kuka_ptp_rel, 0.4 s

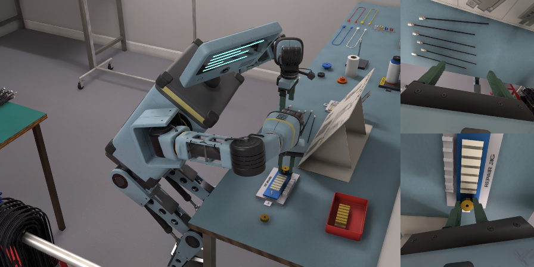R joints 141 22 -101 107 102 -81 162, 463 -50 39, -1 0 -100, -98 -19 1, 27. L joints 136 59 -74 129 -71 105 -114, 394 249 135, 1 0 -100, -12 -99 0, 97. Torso joints 255. Base. Camera 673 -1390 1091, -31 77 -56, 93 36 -2

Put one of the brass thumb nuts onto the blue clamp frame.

R: PTP_REL {A1 -2.10, A2 0.54, A3 2.38, A4 0.45, A5 -1.77, A6 -2.24, A7 -37.25}
R: GRIP(39.6)
L: PTP_REL {A1 -0.05, A2 -0.03, A3 -0.05, A4 0.09, A5 -0.05, A6 -0.06, A7 0.10}
